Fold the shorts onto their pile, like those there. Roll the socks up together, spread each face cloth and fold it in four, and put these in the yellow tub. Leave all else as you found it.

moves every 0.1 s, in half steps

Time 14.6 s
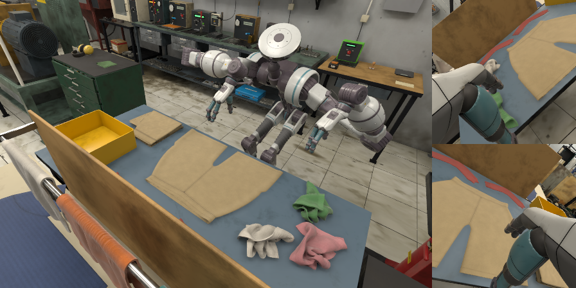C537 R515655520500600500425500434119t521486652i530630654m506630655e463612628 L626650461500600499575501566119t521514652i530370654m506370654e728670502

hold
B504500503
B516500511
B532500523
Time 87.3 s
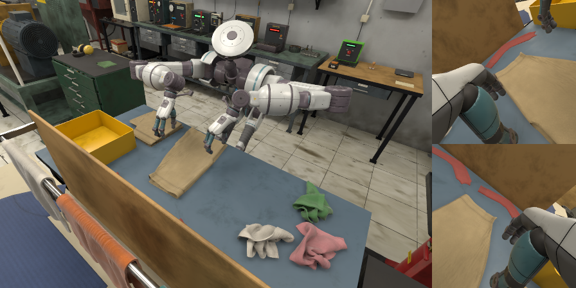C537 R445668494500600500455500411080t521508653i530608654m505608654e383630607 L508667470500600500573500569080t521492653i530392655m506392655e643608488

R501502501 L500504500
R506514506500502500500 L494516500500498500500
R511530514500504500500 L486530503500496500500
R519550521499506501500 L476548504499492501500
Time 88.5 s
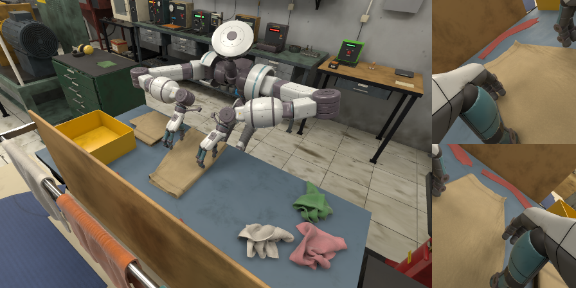C537 R453693503499600498447498415080t521508653i530608654m505608654e383643607 L498693471499600498565502576080t521492653i530392655m506392655e628610480

R500532500 L500530500
R500528500 L500526500
R499524501 L500520500
R500518500 L499514501
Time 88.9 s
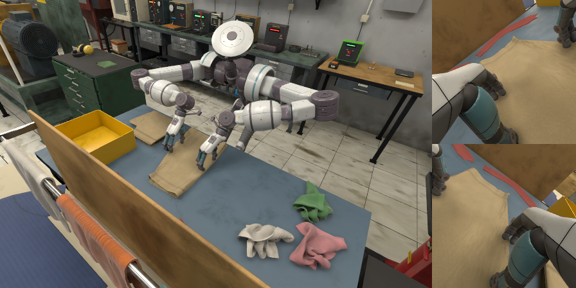C537 R454699503499600498447498415080t521508653i530608654m505608654e383646607 L498698471499600498565502576080t521492653i530392655m506392654e627612479

R500512500 L500510500
R500506500 L500508500
R500504500
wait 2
R499504499 L500498500
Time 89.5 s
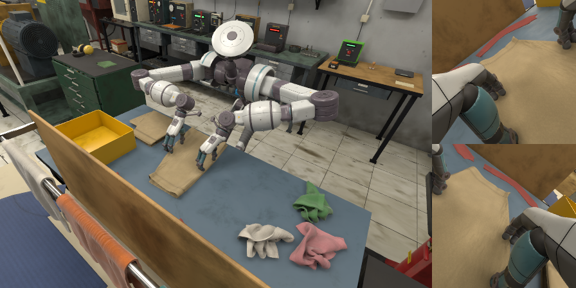C537 R454700504499600498447498415080t521508653i530608654m505608654e383647608 L498698471498600497565503576080t521492653i530392655m506392654e627613479

Ri499500500 L499490501
L492490506
L486492509
L483500511
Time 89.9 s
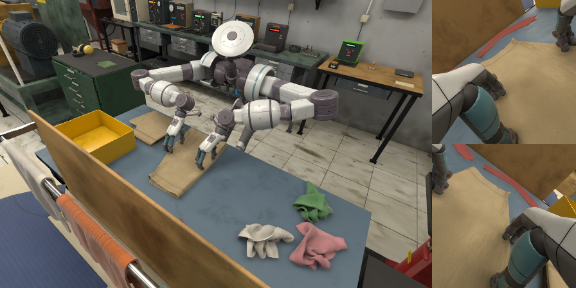C537 R454700503499600498447498415080t521508653i529608654m505608654e383647608 L496697473499600498565502576080t521492653i530392655m506392654e626611478

L485506510
L490512507
Rt501500500 L497514503
Ri500501501
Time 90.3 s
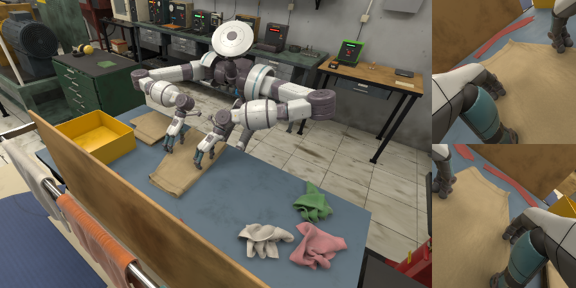C537 R453700503499600498447498415080t521508653i529608654m505608654e383647608 L494698474499600498565502576080t521492653i530392655m506391654e622611477

L501506499
Rt500502500i500498500m501498500 Lt500499500i500502500m500502500
R500504500t500504500m501499500 Lt500497500m500501500
Rt500511500i500494500m500497500 Lt501490500i500507500m500503500
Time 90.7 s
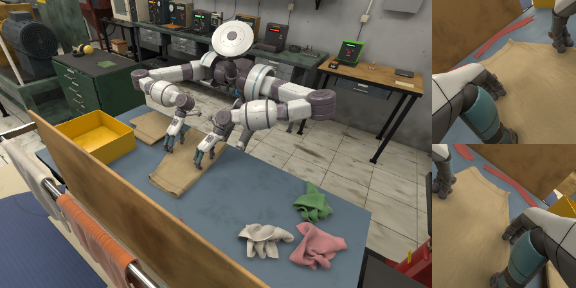C537 R454700504499600498447498415077t521509653i529607655m506607654e383647608 L494698474499600498565502576079t521492653i530394654m506392654e623611477

Rt501519500i500490500m500494500 Lt501483500i500511500m500506500
Rt501519499i500489499m500493499 L500506500t501479498i500513499m500508499
R499506499t501514498i500490499m500493499 Lt501482498i500512499m500509499
Rt500507499m500494500 Lt501490498m500508499
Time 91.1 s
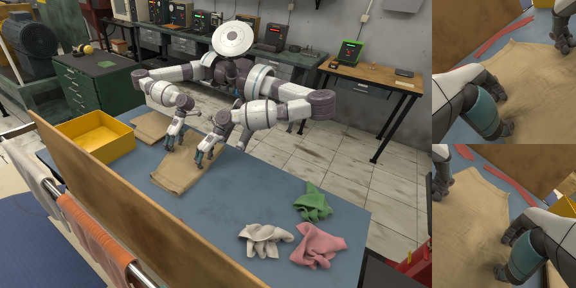C537 R454700504499600498447498415049t522528652i529595654m506598654e383647608 L494698474499600498565502576046t522471652i530408654m506401653e622611477

Rt500500501i500498500m500497500 Lt500499500i500501500m500504500
Rt500492501i500503500m500502500 Lt499509501i500494501m500499501
Rt499488501i500506501m500504501 Lt499514502i500490501m500497501
Rt499487501i500506501 Lt499514501i500491501m500497501
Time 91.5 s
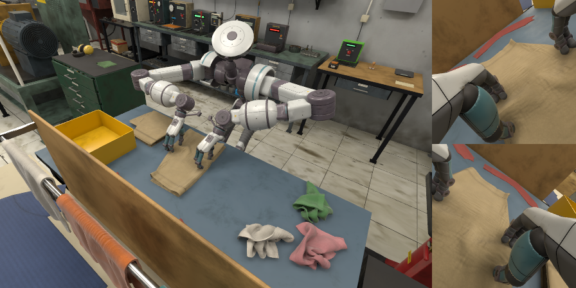C537 R454700503499600498447498415058t521521653i529599655m506600654e383647608 L494698474499600498565502576057t521479653i530402655m506400654e622611477

Rt500489500i501505500 Lt500511501i500493500
Rt500492500 Lt500508500m500498500
Rt500494500 Lt500506500
Rt500501500i500499500m500498500 Lt500499500i500501500m500501500
Rt501505500 Lt501496500m500501500
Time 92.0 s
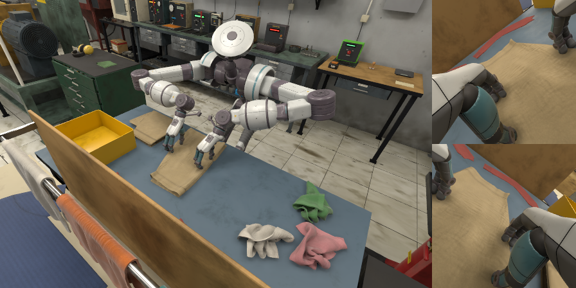C537 R453700503499600498447498415067t521513653i530602654m506600655e383647608 L494698474499600498565502576069t521487653i530398655m505399654e622611477

Rt501512500i500494500m500497499 Lt501487500i500507500m500503500
Rt501518499i500490500m500495499 Lt501478498i500512499m500506499
Rt502522497i499486499m500493499 Lt502472496i500517498m501510499
Rt501519497i499487498m500492499 Lt502478496i500514498m501511499
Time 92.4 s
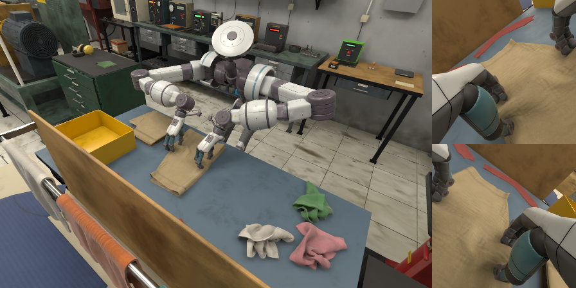C537 R454700504499600498447498415043t522530652i530592654m506594654e383647608 L494698474499600498565502576039t522467652i530410654m506404654e622611477

Rt500509499i500492499m500493500 Lt501491498i500508499m500509499
Rt500500501i500497500m500495500 Lt499501501i500503500m500506500
Rt499497501 Lt499505502i500500501m500504501
Rt499496501i500501500 Lt499505502i500499501
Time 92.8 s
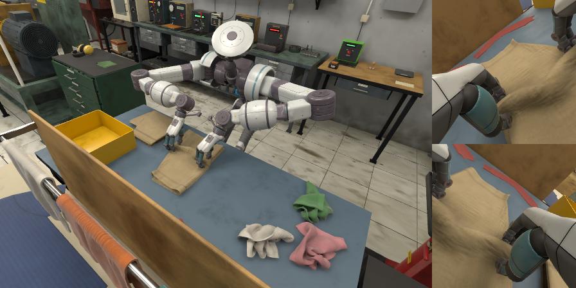C537 R453700503499600498447497415029t522537651i529585654m506587654e383647608 L494698474498600498565502576025t523460651i530417653m506412654e622611477

Rt499492502i500503501m500502501 Lt499509501i500495501m500499500
Rt499488502i500506501m500506501 Lt499513501i500491501m500495500
Rt499488501i500507501m500506501 Lt499513502i500491501m500494501
Rt500489500i500506500m500504500 Lt500511502i500493501m500495501
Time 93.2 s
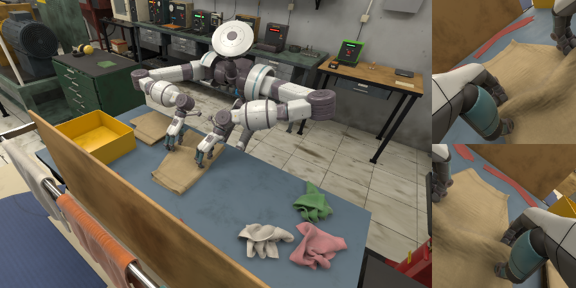C537 R454700503499600498447498415043t521528653i529590654m506592655e383647608 L494698474498600498565502576043t521472653i530410654m506409654e622611477

Rt500491500i501505500 Lt500509501i500495501m500497501
Rt500493500 Li500496500m500497500
Lt500505500
Rt501500501i500500501m500498500 Lt500499500i500502500m500501500
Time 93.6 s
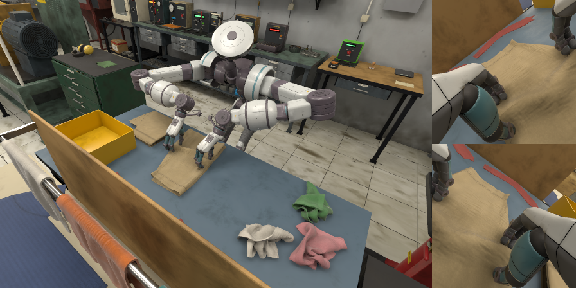C537 R453700503499600498447498415053t521521653i530595654m506593654e383647608 L494698474499600498565502576054t521479653i530405655m506405654e622611477

Rm500499500 Lt500495500i500503500m500501500
Rt501510499i499494499m500497499 Lt501487498i500508499m500504499
Rt502520497i499488498m500494499 Lt502479497i500512498m500506499
Rt502527494i500483496m500491498 Lt502476495i500515497m500508499
